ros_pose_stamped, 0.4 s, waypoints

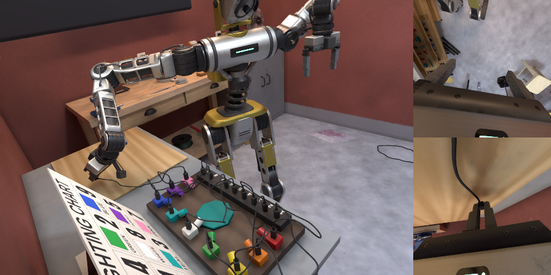R 124 -652 47, -44 -54 -71, 76 -65 2, 11. L 262 219 260, 0 0 -100, 0 100 0, 110. Base. Camera 974 -459 524, -85 25 -47, 35 92 -15
right_pose: {position: {x: 0.1242, y: -0.6525, z: 0.0466}, orientation: {x: 0.842, y: 0.384, z: -0.340, w: 0.167}}
right_gripper: {position: 0.0108}
left_pose: {position: {x: 0.2617, y: 0.2187, z: 0.2601}, orientation: {x: 0.000, y: -1.000, z: 0.000, w: 0.000}}
left_gripper: {position: 0.1100}
base: {forward: 0.0000, left: 0.0000, turn_left: 0.000}

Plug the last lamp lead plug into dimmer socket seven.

right_pose: {position: {x: 0.1609, y: -0.6024, z: 0.1201}, orientation: {x: 0.909, y: 0.237, z: -0.235, w: 0.252}}
right_gripper: {position: 0.0000}
left_pose: {position: {x: 0.2617, y: 0.2188, z: 0.2602}, orientation: {x: 0.000, y: -1.000, z: 0.000, w: 0.000}}
